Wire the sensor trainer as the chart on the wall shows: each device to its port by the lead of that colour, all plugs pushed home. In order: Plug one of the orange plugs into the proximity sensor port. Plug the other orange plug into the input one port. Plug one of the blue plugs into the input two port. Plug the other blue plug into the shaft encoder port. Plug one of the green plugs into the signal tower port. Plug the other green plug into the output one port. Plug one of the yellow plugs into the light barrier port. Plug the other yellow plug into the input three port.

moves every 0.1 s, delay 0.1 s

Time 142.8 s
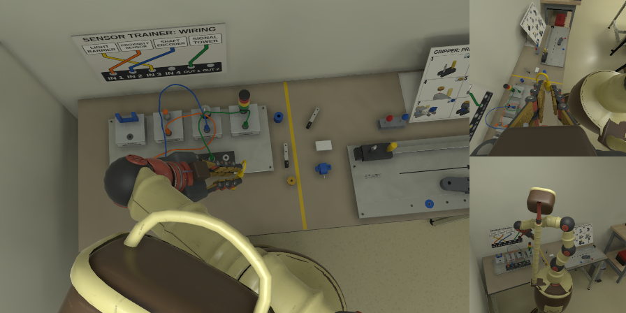C575 R502730303558579521534501406013e538638228

hold
hold
hold
hold
hold
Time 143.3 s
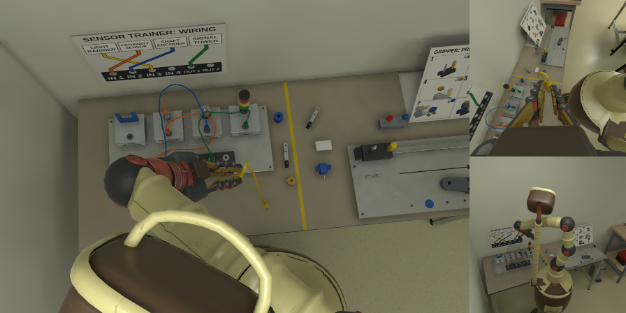C575 R502730303558579521534501406013e538638228

hold
hold
hold
hold
hold
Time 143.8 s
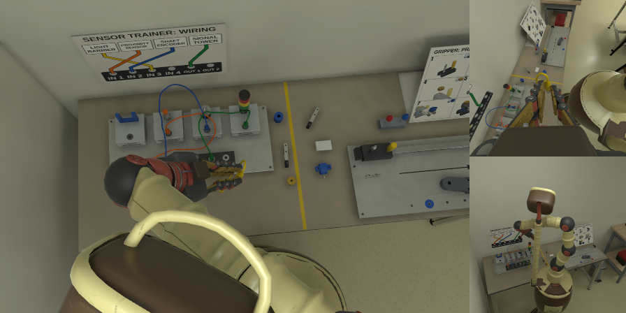C575 R502730303558579521534501406013e538638228

hold
hold
hold
hold
hold
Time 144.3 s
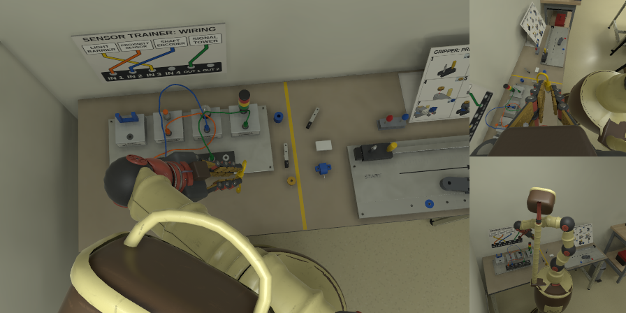C575 R502730303558579521534501406013e538638228

hold
hold
hold
hold
hold
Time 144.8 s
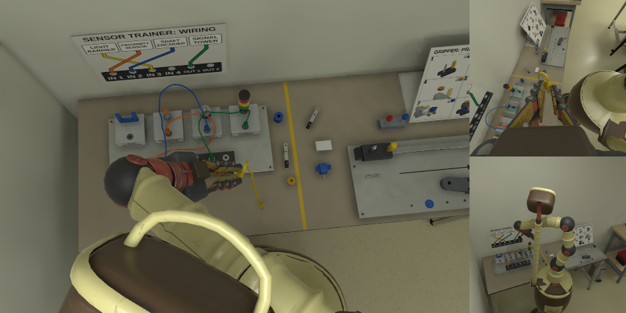C575 R502730303558579521534501406013e538638228

hold
hold
hold
hold
hold
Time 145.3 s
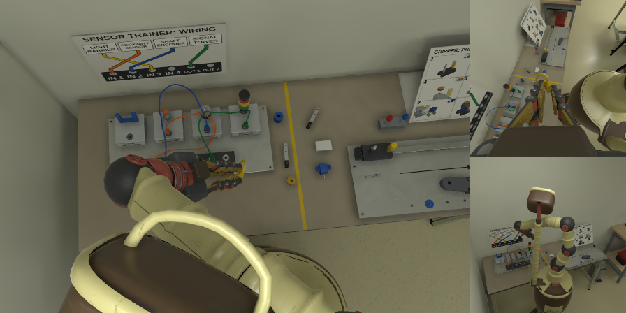C575 R502730303558579521534501406013e538638228

hold
hold
hold
hold
hold
